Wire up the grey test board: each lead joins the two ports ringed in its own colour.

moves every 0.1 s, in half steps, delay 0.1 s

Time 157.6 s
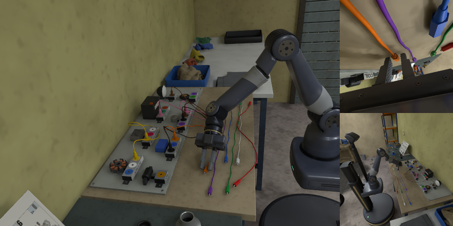C527 R515663456470564429592500461021e592566498

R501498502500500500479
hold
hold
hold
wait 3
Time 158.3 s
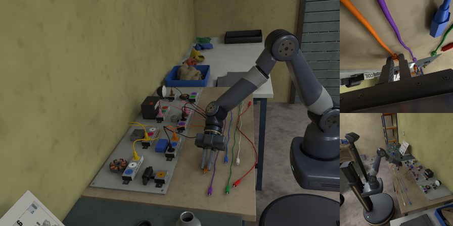C527 R515663456470564429592500461012e592566498

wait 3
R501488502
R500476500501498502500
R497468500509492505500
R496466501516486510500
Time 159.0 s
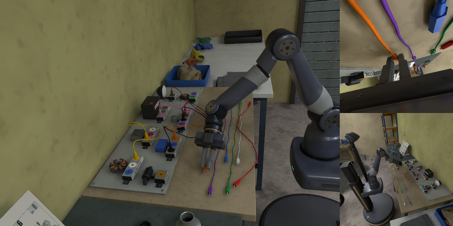C527 R515661456470564429592500462012e593565498

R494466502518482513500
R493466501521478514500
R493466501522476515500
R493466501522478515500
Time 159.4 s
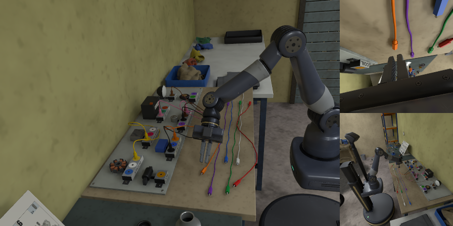C527 R513653456474572436596515478000e598562496

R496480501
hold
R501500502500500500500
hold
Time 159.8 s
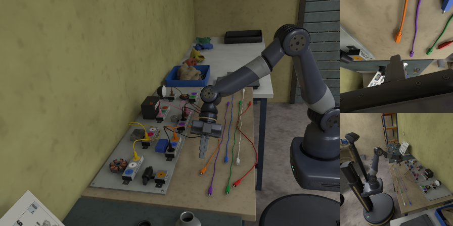C527 R512650456475576440597521486000e599561496

hold
R506502508496504498521
R511506514493510495500
R512508516489516493500
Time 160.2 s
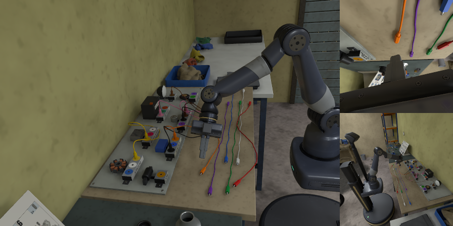C527 R513651458474575439597519483007e599561496

R511510517484522493500
R511508517483526491500
R512508518483528491500
R512508518483526491500
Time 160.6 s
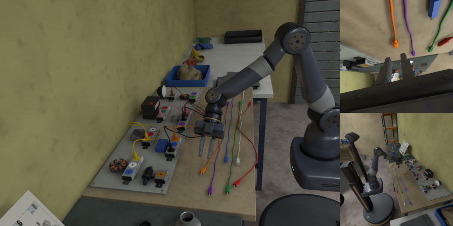C527 R515653461467569435592510463021e601560498

R512510516485524491500
R512510516488520492500
R511508514491512495500
R507504509
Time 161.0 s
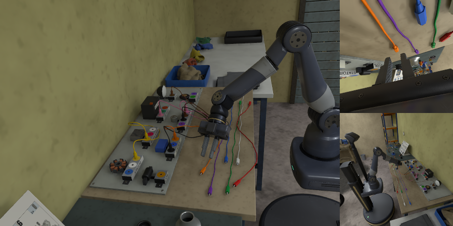C527 R518655464461564434586500450021e602560500

hold
hold
R495504491
R489508480
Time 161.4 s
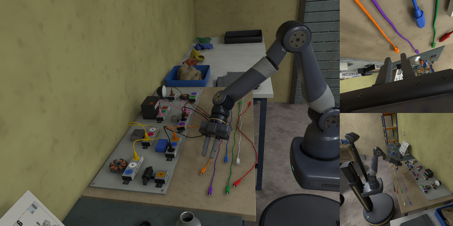C527 R517656464461564434586500449021e601560500

R486512476
R484512474498500501500
R484516474
R487520474
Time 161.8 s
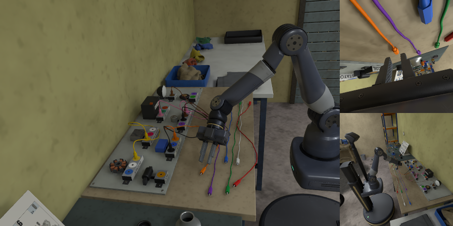C527 R514659458461564434586500449021e597563498

R491520482
R495520491
R499514496
R502506499
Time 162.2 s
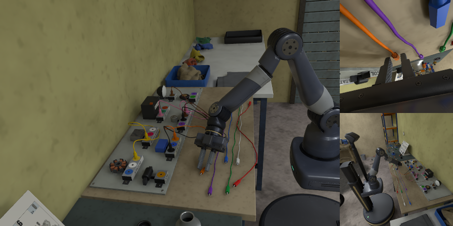C527 R512663455461564434586500449021e594564496

hold
hold
R501500502500502500479
hold
R503500500500500500500
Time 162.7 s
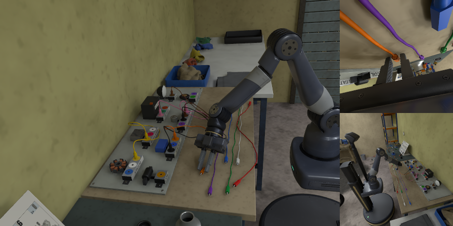C527 R512663455460564434586500449013e593565496

hold
hold
R501500502
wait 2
R501488502
R498478501503498500500
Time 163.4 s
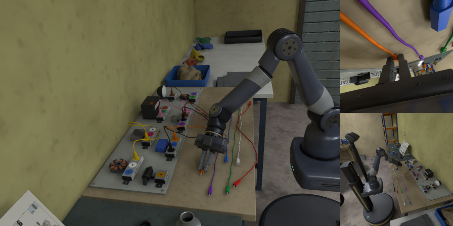C527 R512663455461564434586500449012e594565496

R496468501509490505500
R496468501515484509500
R496466501520480512500
R494466502524478514500
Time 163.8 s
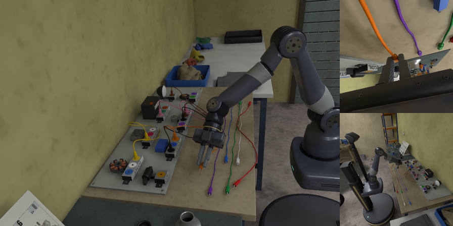C527 R511656455464568437591510459012e597562496

R493466501525476516500
R493466501527474514500
R493468501526474513500
R490466500524476514500
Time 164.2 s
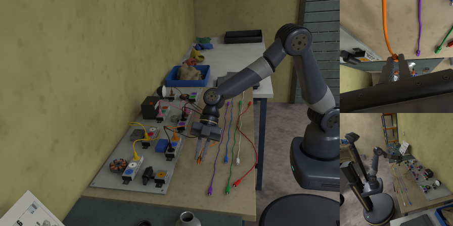C527 R509649455467576444594526480012e600561494

R489466499524476514500
R487468500524476514500
R484470500525476516500
R483472498527474514500
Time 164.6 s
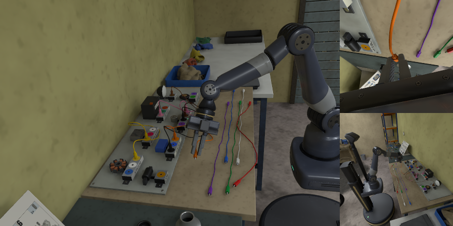C527 R506643455468582453592538503012e601560493

R482472497527474514500
R480474498524476514500
R478476498524476514500
R476480499524476514500
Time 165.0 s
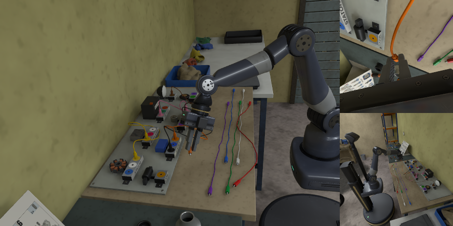C527 R502638455467586462586544525012e601561491

R475484497525476516500
R473486496527474514500
R472488497526476513500
R473492496524476514500
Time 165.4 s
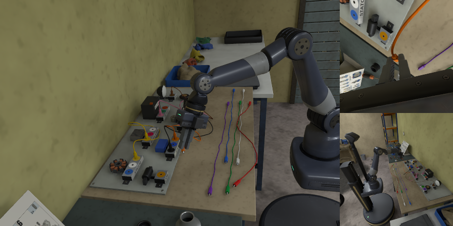C527 R495634453463589474573545552012e597563487

R473494496525476516500
R472496497525476516500
R473500496524476514500
R473502496524476514500
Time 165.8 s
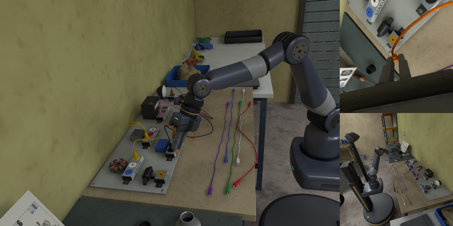C527 R489634452457589484556540572012e594566484

R473504496525474516500
R476506496525476516500
R479510496525476516500
R479514496524476514500
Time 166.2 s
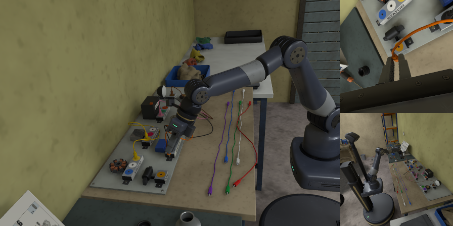C527 R483636451450586492537530588012e591568481

R482518497526476513500
R485520497527476514500
R488522497525474516500
R490522498524474514500
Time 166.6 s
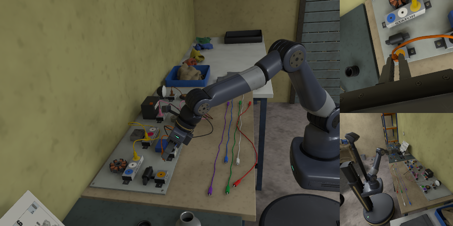C527 R479641450442581498517515597012e589570479

R492522499523478512500
R490522498520480512500
R493522498515486509500
R496520501507494505500
